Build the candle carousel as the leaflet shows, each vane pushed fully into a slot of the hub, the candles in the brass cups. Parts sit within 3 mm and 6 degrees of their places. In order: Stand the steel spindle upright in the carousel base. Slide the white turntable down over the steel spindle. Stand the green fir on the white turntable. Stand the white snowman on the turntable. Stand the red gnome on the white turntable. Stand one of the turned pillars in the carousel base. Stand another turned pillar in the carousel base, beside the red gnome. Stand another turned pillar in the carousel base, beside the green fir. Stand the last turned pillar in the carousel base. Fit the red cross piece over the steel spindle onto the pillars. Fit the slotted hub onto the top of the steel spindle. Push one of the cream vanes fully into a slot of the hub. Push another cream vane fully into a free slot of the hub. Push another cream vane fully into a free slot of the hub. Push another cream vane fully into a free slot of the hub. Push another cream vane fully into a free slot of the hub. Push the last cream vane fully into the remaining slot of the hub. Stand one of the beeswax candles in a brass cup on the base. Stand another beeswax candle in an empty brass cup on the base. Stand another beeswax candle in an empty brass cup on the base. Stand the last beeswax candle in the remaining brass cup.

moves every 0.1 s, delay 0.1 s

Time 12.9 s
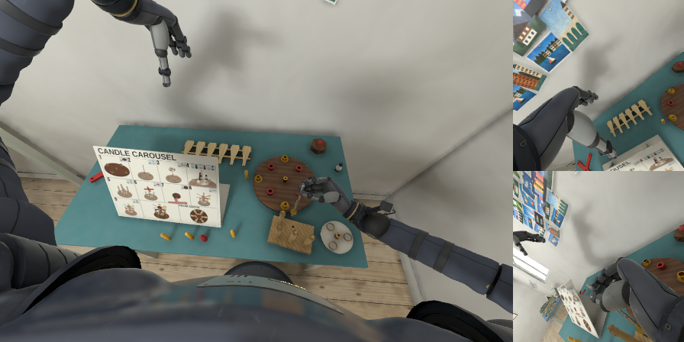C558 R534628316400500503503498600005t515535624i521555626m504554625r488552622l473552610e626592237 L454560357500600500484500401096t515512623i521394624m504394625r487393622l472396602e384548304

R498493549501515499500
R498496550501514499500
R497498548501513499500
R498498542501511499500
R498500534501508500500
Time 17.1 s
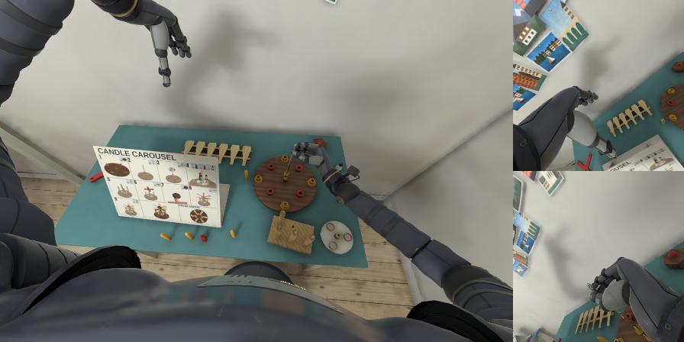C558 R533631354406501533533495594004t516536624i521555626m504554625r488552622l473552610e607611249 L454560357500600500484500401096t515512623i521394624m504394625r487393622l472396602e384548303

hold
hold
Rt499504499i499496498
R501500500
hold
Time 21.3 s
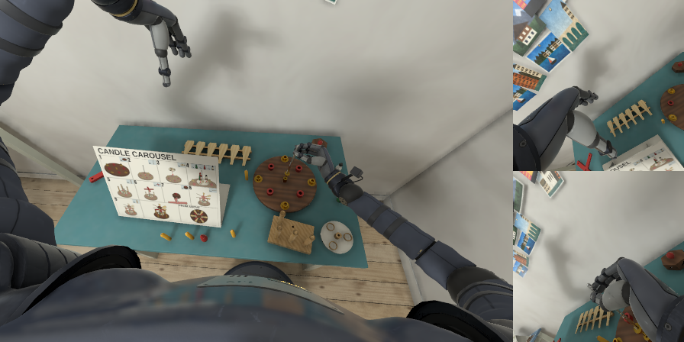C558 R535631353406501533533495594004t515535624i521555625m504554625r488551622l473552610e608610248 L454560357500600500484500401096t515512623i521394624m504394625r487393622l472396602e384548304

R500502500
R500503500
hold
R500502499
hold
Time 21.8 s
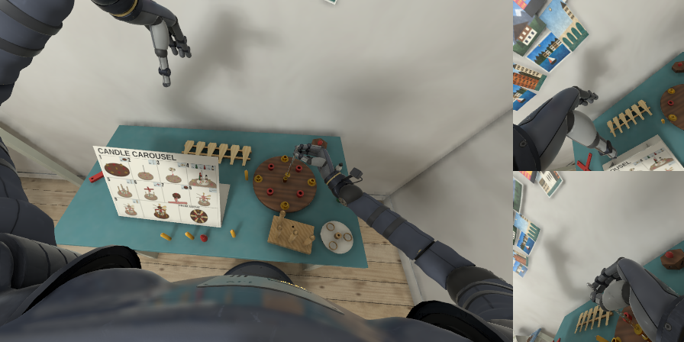C558 R535632353406501533533495594004t516536624i521556626m504554625r488551622l473552610e608610248 L454560357500600500484500401096t515512623i521394624m504394625r487393622l472396602e384548304

hold
hold
R500498500
R500495500
hold
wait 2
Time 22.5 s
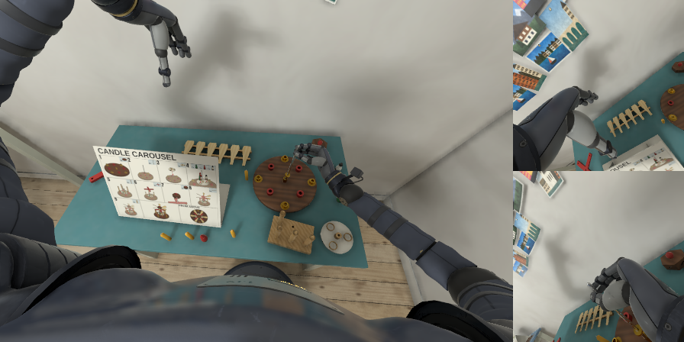C558 R535631352406501533533495594004t515536624i521556626m504554625r488551622l473552610e608610248 L454560357500600500484500401096t515512623i521394624m504394625r487393622l472396602e384548303

R500499501
R499499502
hold
R500499501
R500499501
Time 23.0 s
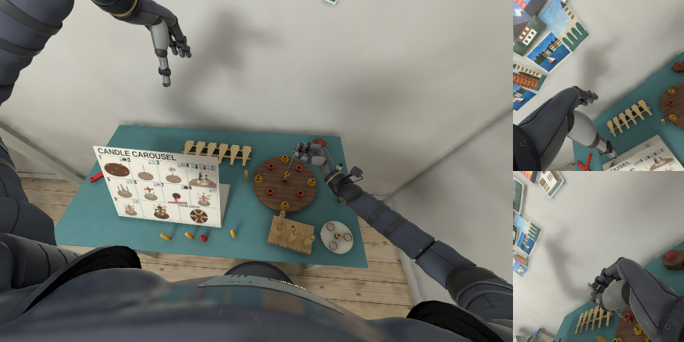C558 R535631353406501533533495594004t515536624i521556626m504554625r488551622l473552610e608610248 L454560357500600500484500401096t515512623i521394624m504394625r487393622l472396602e384548303

R500500502
hold
R499499501t498504499i500497500
hold
hold
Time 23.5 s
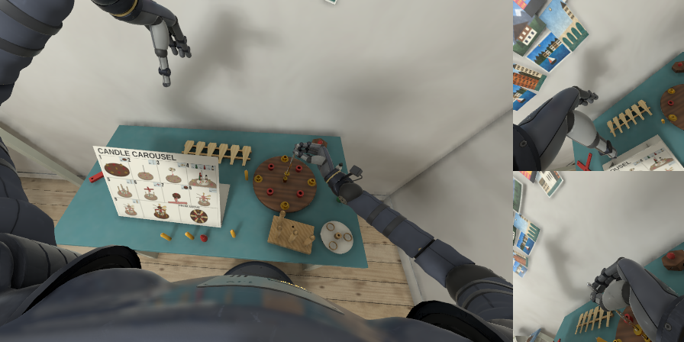C558 R535631354406501533533495594004t515536624i521556626m504554625r488551622l473552610e608610249 L454560357500600500484500401096t515512623i521394624m504394625r487393622l472396602e384548303

hold
hold
hold
R500501499
hold
Rt501504499i500498499m500499500
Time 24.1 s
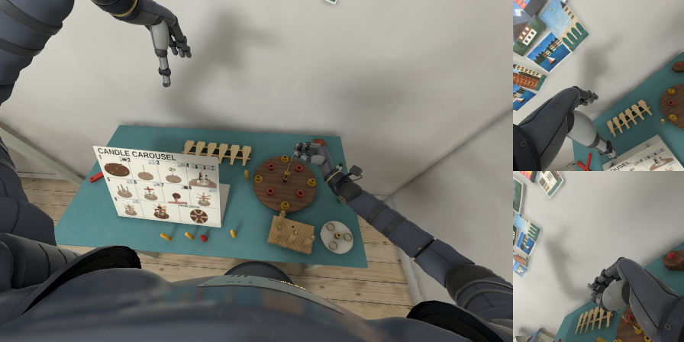C558 R535631354406501533533495594004t514535625i521555626m504554625r488551622l473552610e608610249 L454560357500600500484500401096t515512623i521394624m504394625r487393622l472396602e384548303

R499500499
hold
hold
R500501500
R500502500
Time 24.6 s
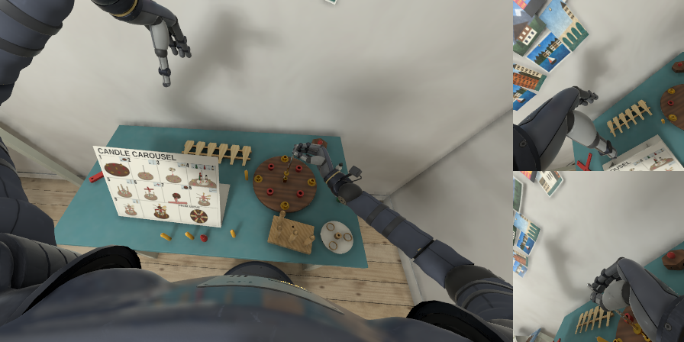C558 R535631353406501533533495594004t515535625i521555626m504554625r488551622l473552610e607610249 L454560357500600500484500401096t515512623i521394624m504394625r487393622l472396602e384548304

R500503500
R500503499
R500502499
hold
hold
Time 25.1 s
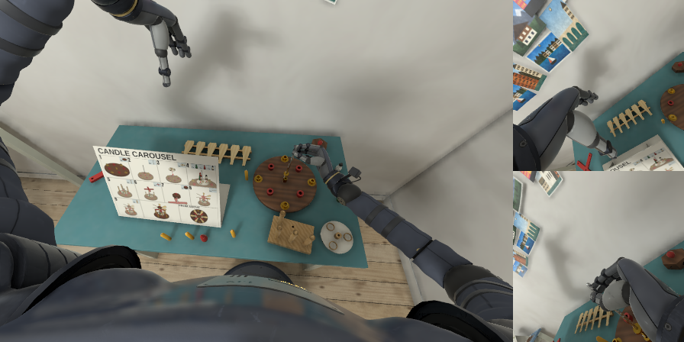C558 R535632353406501533533495594004t515535625i521555626m504554625r488551622l473552610e607610249 L454560357500600500484500401096t515512623i521394624m504394625r487393622l472396602e384548304

R500498500
R500495500
R500495500
hold
hold
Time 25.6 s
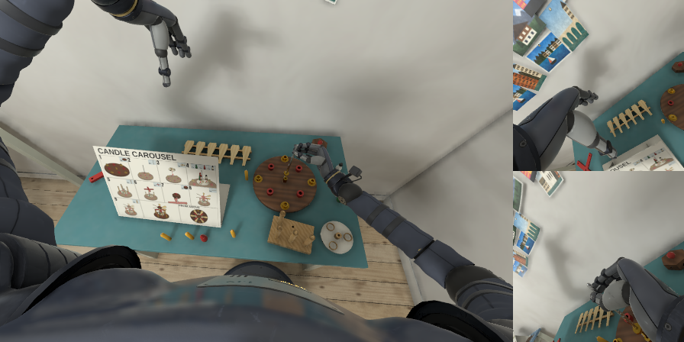C558 R535631353406501533533495594004t515535625i521555626m504554625r488551622l473552610e608610249 L454560357500600500484500401096t515512623i521394624m504394625r487393622l472396602e384548303

hold
hold
R501500500
R502500500
hold
R501501499
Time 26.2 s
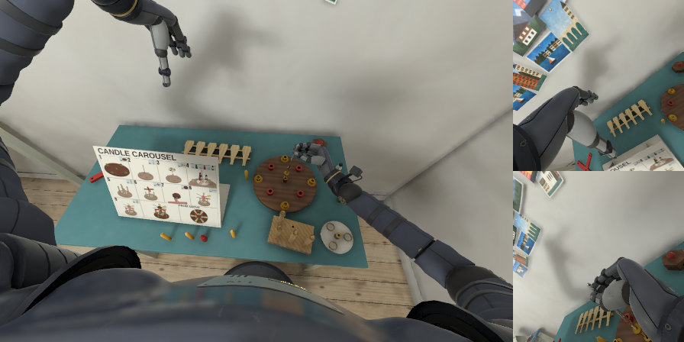C558 R535631353406501533533495594004t515535625i521555626m504554625r488551622l473552610e608610249 L454560357500600500484500401096t515512623i521394624m504394625r487393622l472396602e384548303

R501501499
hold
R501500500
R501501500
R500502500
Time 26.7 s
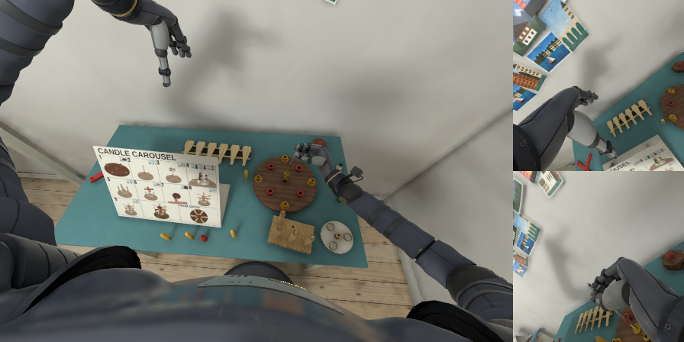C558 R536631353406501533533495594004t515535625i521555626m504554625r488551622l473552610e608610249 L454560357500600500484500401096t515512623i521394624m504394625r487393622l472396602e384548304

R500503500
hold
R500501499
hold
hold
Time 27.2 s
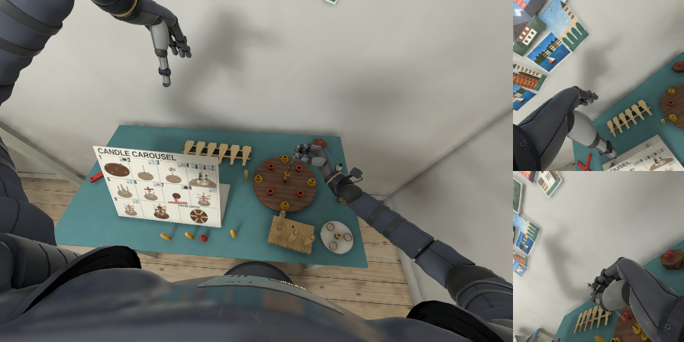C558 R536633353406501533533495594004t515535625i521555626m504554625r488551622l473552610e608610249 L454560357500600500484500401096t515512623i521394624m504394625r487393622l472396602e384548303

hold
R497501499501500498500
R494502498502500496500
R493502496502500496500
R494502496502500496500
R494502497502500496500
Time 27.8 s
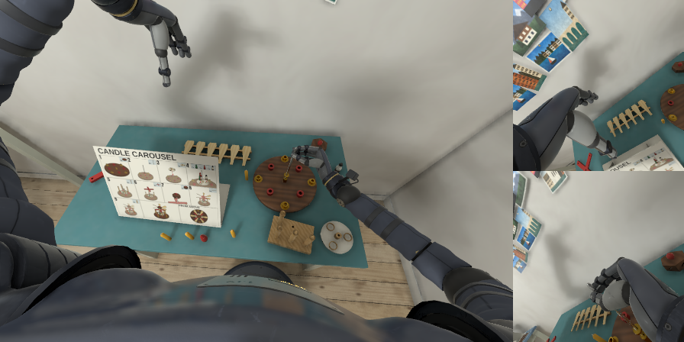C558 R533634352406505533533491594004t515535625i521555626m504554625r488551622l473552610e607611248 L454560357500600500484500401096t515512623i521394624m504394625r487393622l472396602e384548303

R494503497502500496500
R496505498501500497500
R498506499
R500507500
R500507500
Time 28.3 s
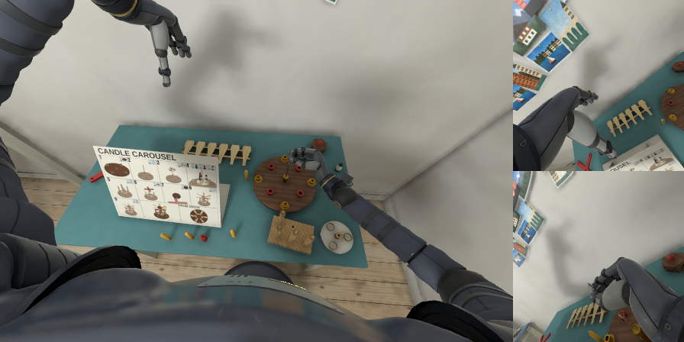C558 R531636351406509533532487594004t515535625i521555626m504554625r488551622l473552610e605613247 L454560357500600500484500401096t515512623i521394624m504394625r487393622l472396602e384548304

R500504500
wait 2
Rt499502499i500499499
Rt499500500i500499500m500499500
Rt500498500i500502500m500502500r500502500l500502500
Rt500497500i500503500m500503500r500503500l500503500
Rt500496500i500504500m500505500r500505500l500505500
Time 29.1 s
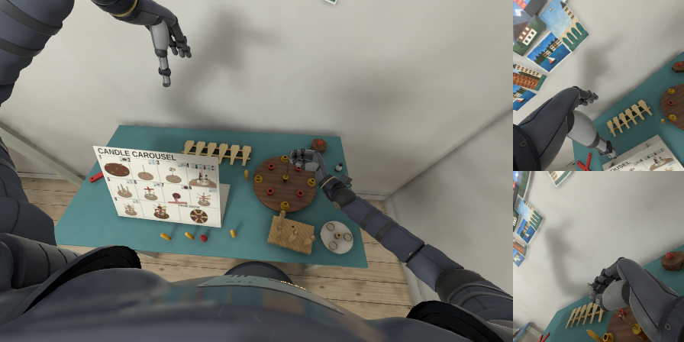C558 R531638351406509533532487594006t515534625i521556626m504554625r488551622l473552609e604613247 L454560357500600500484500401096t515512623i521394624m504394625r487393622l472396602e384548304

Rt500493500i500509500m500509500r501508499l499510500
Rt500494500i500510500m500510500r500511500l500511500
Ri500507500r500509500
Rr499508500l500508500
hold
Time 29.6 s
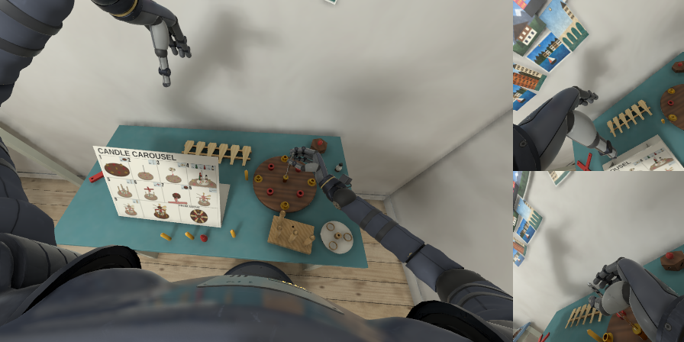C558 R531638351406509533532487594025t515527625i521567626m504566625r488564622l473565609e604613247 L454560357500600500484500401096t515512623i521394624m504394625r487393622l472396602e384548304

Rr500502500
hold
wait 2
R504500498
R509499496
R516498494
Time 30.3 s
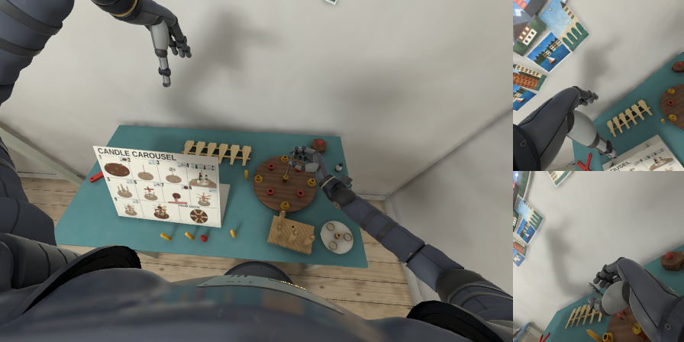C558 R532638351406509533532487594026t515526625i521567626m504567625r488568622l472570609e605613247 L454560357500600500484500401096t515512623i521394624m504394625r487393622l472396602e384548303

R520498493
R518499494
R512499496
R505499498
hold
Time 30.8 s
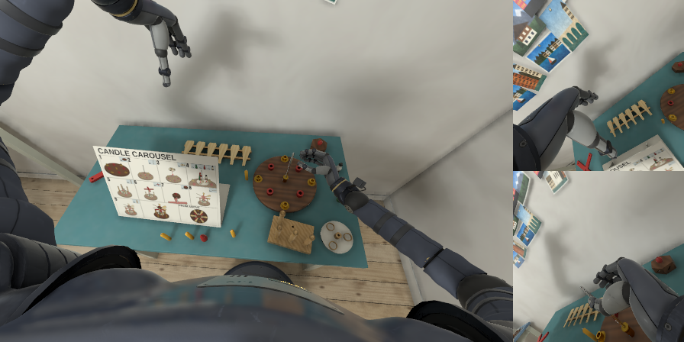C558 R540637348406509533532487594026t515526625i521567626m504567625r488568622l472570609e610609244 L454560357500600500484500401096t515512623i521394624m504394625r487393622l472396602e384548304

R500500500
hold
hold
Rt500496501i500506501m500497498r500499500
Rt500485502i498518502m501484486r501488493l501494498
Rt500472500i496528500m502479470r501477476l505477488
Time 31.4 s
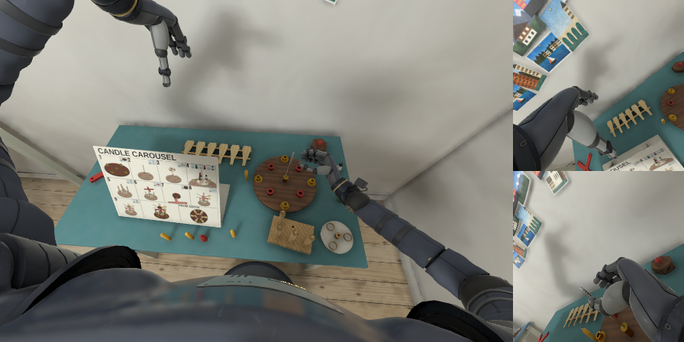C558 R541637348406509533532487594027t515525625i521569626m504566624r488568622l472570609e611608244 L454560357500600500484500401096t515512623i521394624m504394625r487393622l472396602e384548304

Rt500469498i495528497m502483460r502475457l507469468
Rt500477497i496520496m501493467r500486457l506477459
Rr501497472l501494469
Rt500496499m500500492l500501483
Rl500501495
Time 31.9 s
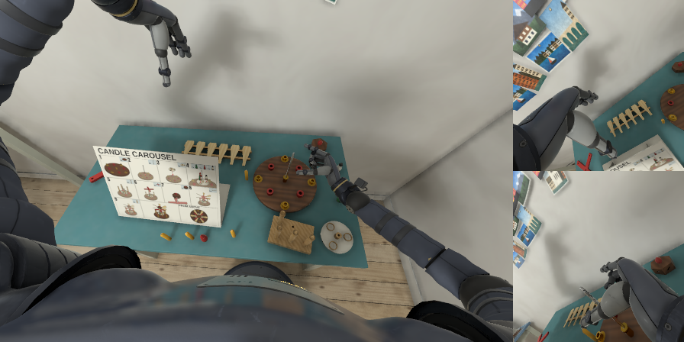C558 R541637348406509533532487594070t515490624i516605624m506544577r490540570l479537567e611608244 L454560357500600500484500401096t515512623i521394624m504394625r487393622l472396602e384548304

R500500499t500503501i500496501r500500498l500500496
R502502496499501499500t500511501i500489502
R506504491498501497500t500511501i500488501
R511509483496502494500t500512500i500487500
R516514475494504491500t500510500i500489500
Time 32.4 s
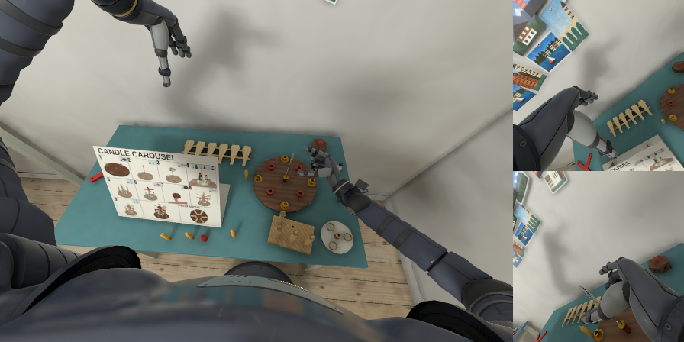C558 R542638346407511534533488594056t515498625i515595626m506544574r490540566l478539560e612608242 L454560357500600500484500401096t515512623i521394624m504394625r487393622l472396602e385548303

R521518468493505489500t500512500i500488500
R525521463491505487500t500512500i500488500
R526523461491506486500t500511500i500488500
R525523461491506486500t500510500i500495500
R524523461490506486500t500498500i500499500
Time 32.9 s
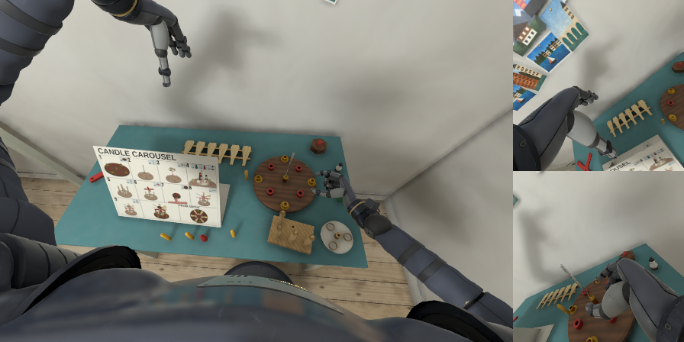C558 R554649329415537539539494592030t515515625i515576625m506544574r490540566l478539560e615605221 L454560357500600500484500401096t515512623i521394624m504394625r487393622l472396602e384548304

R525523461490505486500t500506499i500490499m500500499r500500499l501500499
R525524461491506487500t500502500i499498500m500500501r501500500l501500500
R525524462491506486500t500509499i500493499m501500500l501500499
R525524462491506486500t500501500i500503500m500500501r500500501l500500501
R524523463491506486500l500501500
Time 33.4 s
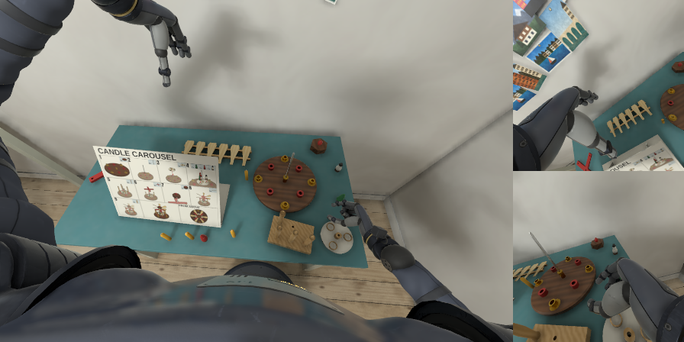C558 R569663307433564538548499588020t515522624i515570625m506543574r491540566l479539559e609603196 L454560357500600500484500401096t515512623i521394624m504394625r487393622l472396602e384548304

R521521467491505488500
R517518473493504490500
R511513482495503493500t500499500e489498487
R507508489497502496500l500499500
R503503495499501498500
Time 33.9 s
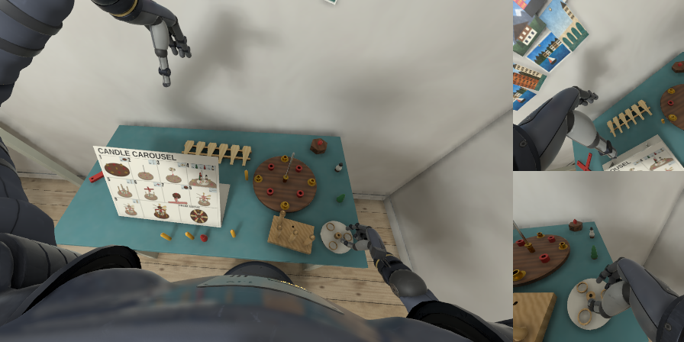C558 R580674291451581532555500583021t515522624i516572625m506543574r490540566l479540559e600601183 L454560357500600500484500401096t515512623i521394624m504394625r487393622l472396602e384548304

hold
hold
R500500501
hold
R498504502
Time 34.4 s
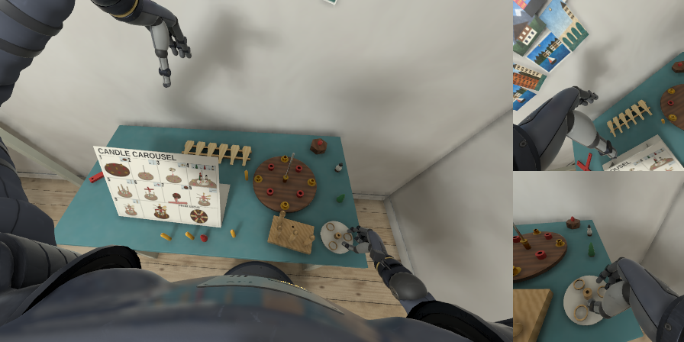C558 R581675289453582532556500583021t515521624i516572625m506543574r490540566l478539560e599601182 L454560357500600500484500401096t515512623i521394624m504394625r487393622l472396602e384549304

R495507503
R493511505
R492514506
R493513506
R495510504
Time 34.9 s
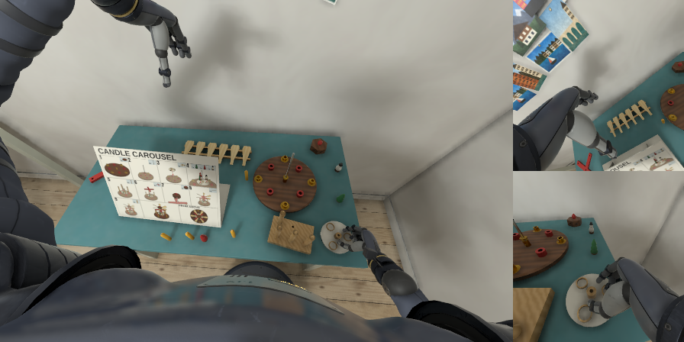C558 R578680291452582532556500583021t515521624i516572625m506543574r490540566l478539560e596606184 L454560357500600500484500401096t515512623i521394624m504394625r487393622l472396602e384549304

R497505502
hold
hold
Rt500504500i500497500
Ri500496500
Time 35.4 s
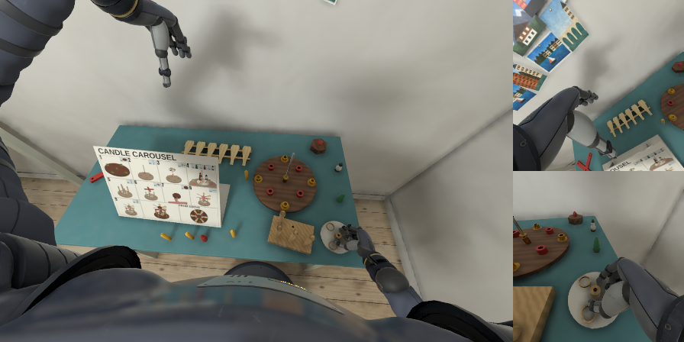C558 R576682293453582532556500583021t515522624i516572625m506543574r490540566l478539560e594608186 L454560357500600500484500401096t515512623i521394624m504394625r487393622l472396602e384549304

Rt499504500
Rt499504500i499496500
Rt500504500i500496500
Rt500504500i500496500
Rt500504500i500496500
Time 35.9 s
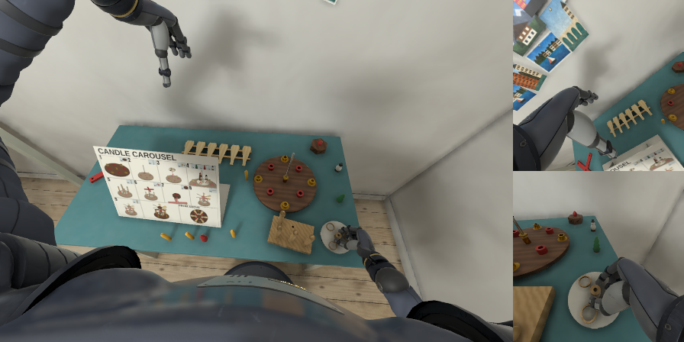C558 R576682293453582532556500583012t515528624i515566625m506543574r490540566l478539560e594608185 L454560357500600500484500401096t515512623i521394624m504394625r487393622l472396602e384549303

Rt500504500i500496500
Rt500504500i500496500
Rt500501500i500499500
Rt500505498i500495498m500500499r500500499l501500499
Rt501509497i501491497m500500497r500500497l501500497
Rt501511497i502489497
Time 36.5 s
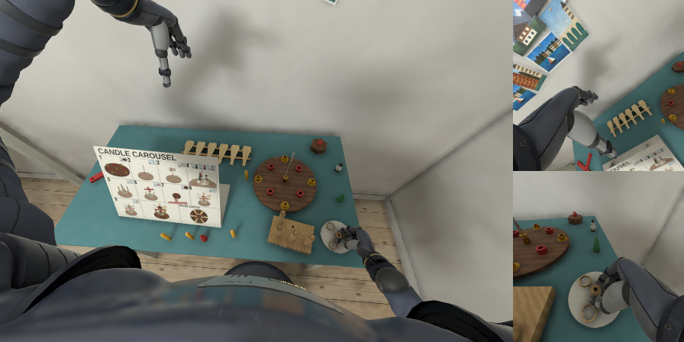C558 R576682293453582532556500583007t515531624i515563625m506544574r490540566l479539559e594608185 L454560357500600500484500401096t515512623i521394624m504394625r487393622l472396602e384549304

Rm500500497r500500497l501500497
Rm500500497r500500497l501501497
R500497500m500500497r500500497
R500493500m500500497r500500497l500500498
R500489500m500500497r500500497l500500498
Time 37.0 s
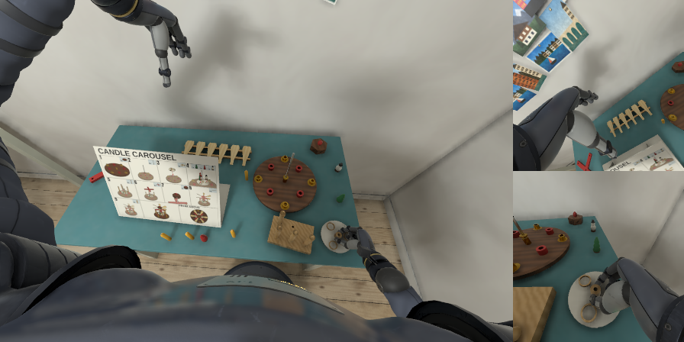C558 R576681293453582532556500583007t515531624i516562625m506544569r490540561l479540554e594608185 L454560357500600500484500401096t515512623i521394624m504394625r487393622l472396602e384549303

R500487500
R500489499m500500497r500501498l500501498
R500492499
R500496500m500500497r500501499l500501499
hold
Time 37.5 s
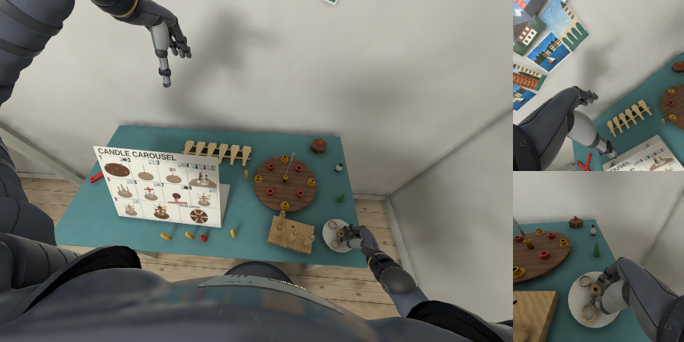C558 R576676292453582532556500583007t515531624i516562625m506544565r490540558l479540552e595606184 L454560357500600500484500401096t515512623i521394624m504394625r487393622l472396602e384549304

Rm500501498r499501499l500501499
hold
R500499500
R501495502500499500500t502510497r500502499
R503490505
R506482510500498500500
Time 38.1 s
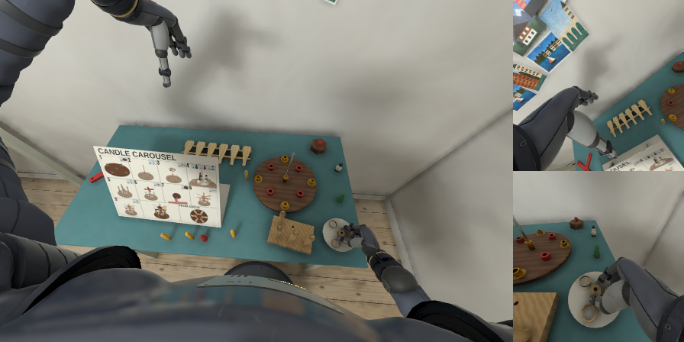C558 R577675293452582532555500583007t515531624i516562625m506545562r490542556l478542551e596605184 L454560357500600500484500401096t515512623i521394624m504394625r487393622l472396602e384549304

R508474515500496500500
R511465520500494500500
R512459523500494500500
R512455525500494500500
R510455526500493501500e543464533
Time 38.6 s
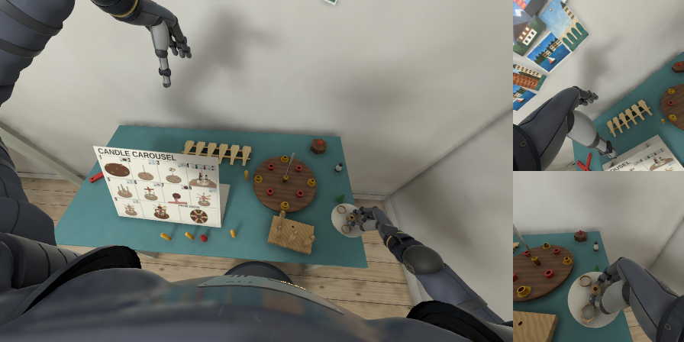C558 R582657303450582528548500588007t516531624i516562625m506545562r490543556l478542551e612597192 L454560357500600500484500401096t515512623i521394624m504394625r487393622l472396602e384549303

R504455527500492501500e539463537
R497457529500492500500e530469537
R487460530500492500500
R478464529500492500500
R469471528500492500500
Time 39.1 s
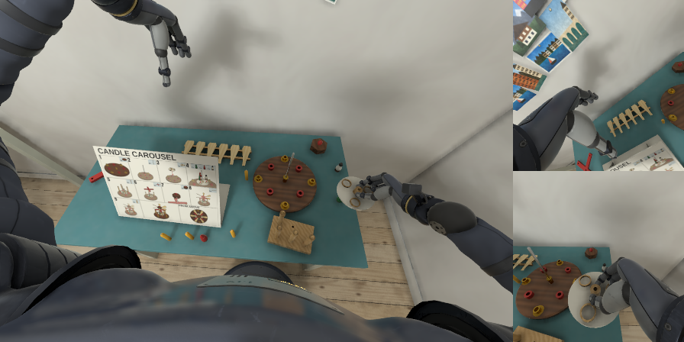C558 R580634318446582520534500594007t516532624i516562625m506545562r490543556l478542551e629581211 L454560357500600500484500401096t515512623i521394624m504394625r487393622l472396602e384548303

R462477527500493500500
R457482525500493500500
R454485523501493500500
R454487523501494500500
R454488523500494500500
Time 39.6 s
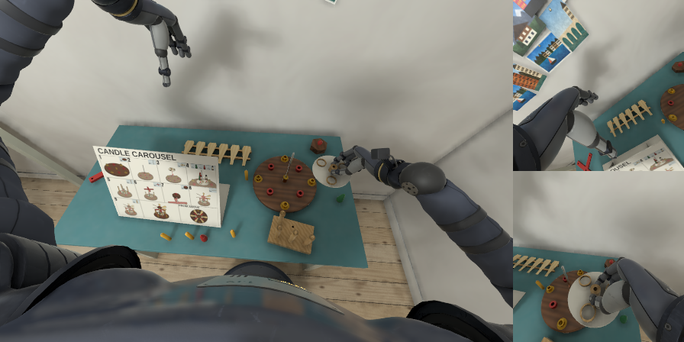C558 R557623332444582512521500598007t516532624i516562625m506545562r490543556l478542551e623596232 L454560357500600500484500401096t515512623i521394624m504394625r487393622l472396602e384548304

R456490526500493500500
R459492529500494500500
R466494529500495500500
R474496525500495500500
R484503517
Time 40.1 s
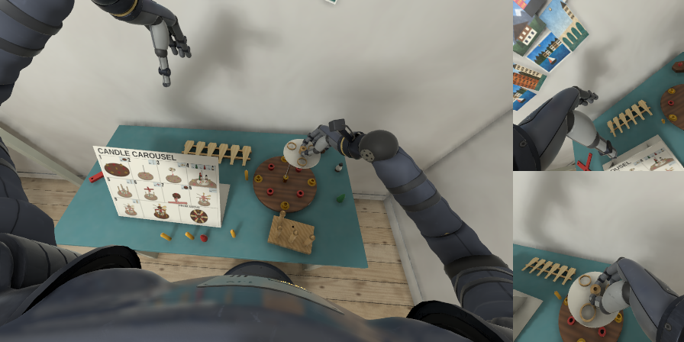C558 R536619346444582505510501599007t516532624i516562625m506545562r490543556l478542551e608607256 L454560357500600500484500401096t515512623i521394624m504394625r487393622l472396602e385548303

R492510510501499500500
R497512504
R500510501
R501506500
R500502500
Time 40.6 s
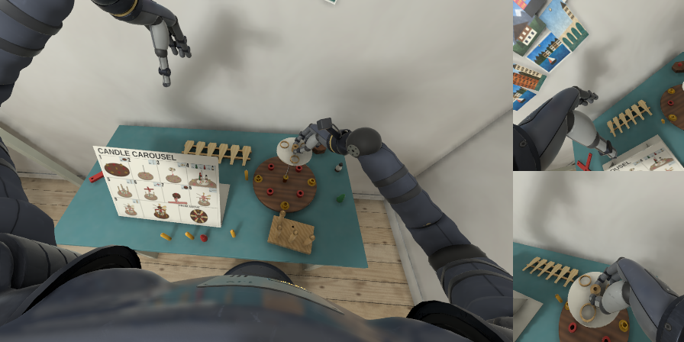C558 R532624350444582504508500600007t516532624i516562625m506545562r490543556l478542551e603608261 L454560357500600500484500401096t515512623i521394624m504394625r487393622l472396602e384548304

hold
hold
R500500499501500500500
R501501498503500500500
R501502498
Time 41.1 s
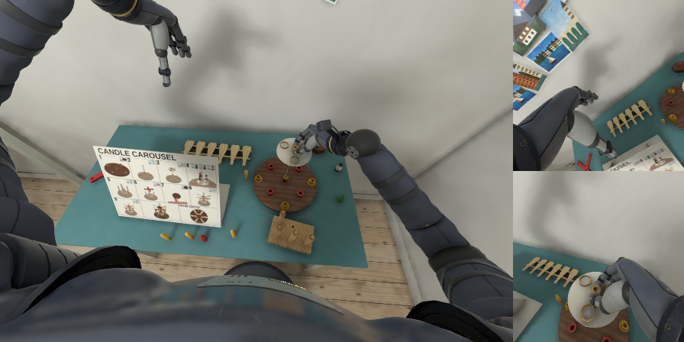C558 R532624350444582505508499600007t516532624i516562625m506545562r490543556l478542551e603609260 L454560357500600500484500401096t515512623i521394624m504394625r487393622l472396602e384548303

R500502499
R500503500
R500505500
R500505500
R500504500
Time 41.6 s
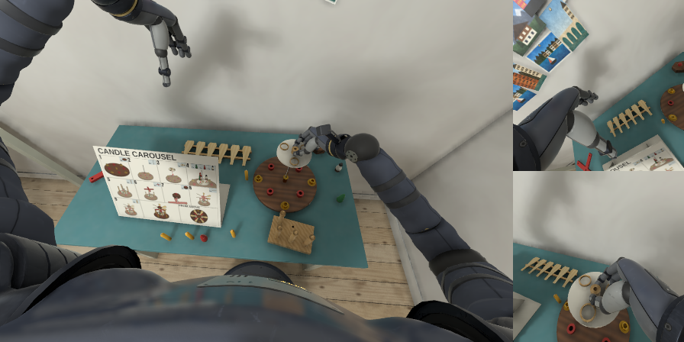C558 R533626350444582506508498600007t516532624i516562625m506545562r490543556l478542551e603610259 L454560357500600500484500401096t515512623i521394624m504394625r487393622l472396602e384548303

R500502500t500510497i501489496
R500501500
hold
hold
R500504500
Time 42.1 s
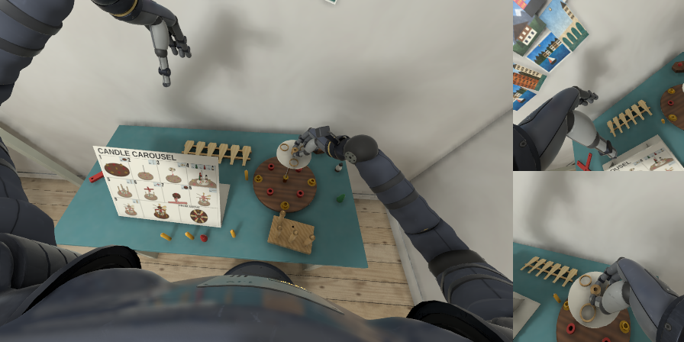C558 R533627350444582507508498600007t515531624i516562625m506545562r490543556l478542551e603610258 L454560357500600500484500401096t515512623i521394624m504394625r487393622l472396602e384548303

R500509500
R499517500
R499525500
R498530500499500500500
R498531500
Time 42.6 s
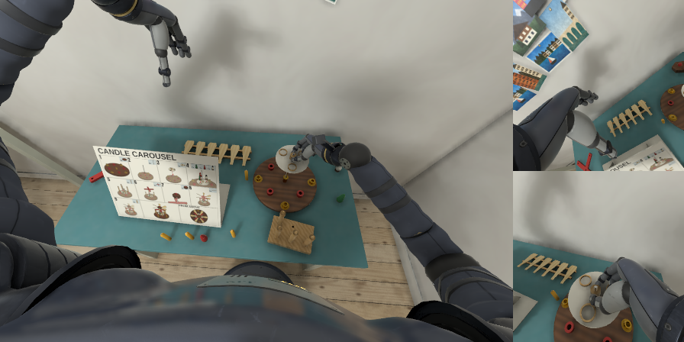C558 R532636350444582506508498600007t515531624i516561625m506545562r490543556l478542551e602612256 L454560357500600500484500401096t515512623i521394624m504394625r487393622l472396602e384548304

R499532500500500499500
R500532501500500499500
R499532500
R498531500
R499530501
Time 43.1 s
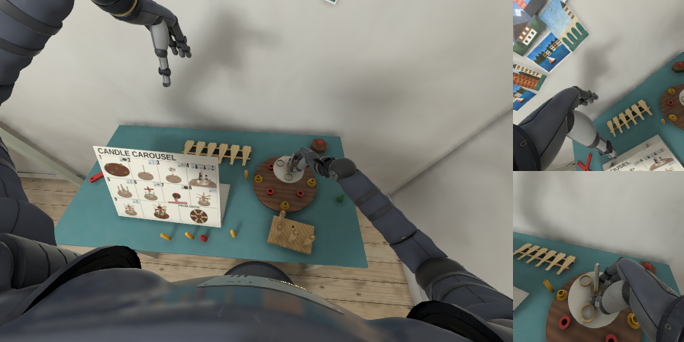C558 R531654350444583505508499600007t515531624i516561625m506545562r490543556l478542551e598616254 L454560357500600500484500401096t515512623i521394624m504394625r487393622l472396602e384548304

R499529501
R499524500499500500500
R500517500
R500511500
R499508500
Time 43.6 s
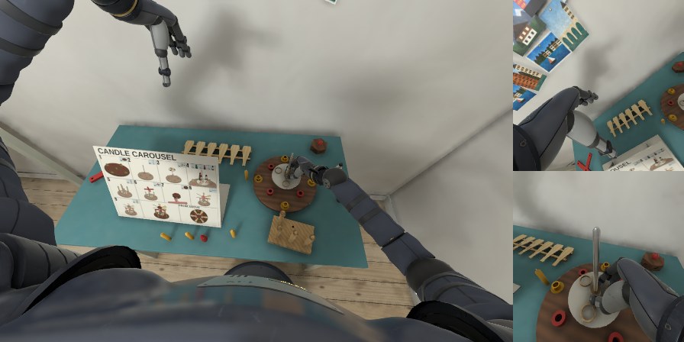C558 R531667351444583504508500600007t515531624i516561625m506545562r490543556l478542551e594618253 L454560357500600500484500401096t515512623i521394624m504394625r487393622l472396602e384548303

R500504500
hold
R500500500500500499500
R500500500
hold
